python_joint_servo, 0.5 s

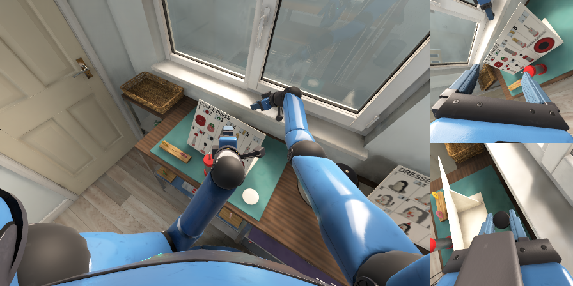R joints 5 53 38 37 -63 -58, 820 -160 296, 51 49 -71, 70 -72 0, 34. L joints -48 9 136 -37 -101 118, 464 -13 438, 81 -1 -59, -59 -4 -81, 90. Torso joints 815. Base. Camera 103 5 931, 58 4 -81, 7 -100 0
right.servo_j([0.085, 0.922, 0.658, 0.640, -1.098, -1.013])
right.gripper.move(0.034)
left.servo_j([-0.841, 0.165, 2.381, -0.654, -1.755, 2.055])
left.gripper.move(0.090)
torso.move(0.815)
base.move(0.000, 0.000, 0.000)

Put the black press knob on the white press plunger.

right.gripper.move(0.000)
left.servo_j([-0.785, -0.080, 2.335, -0.649, -1.411, 1.078])
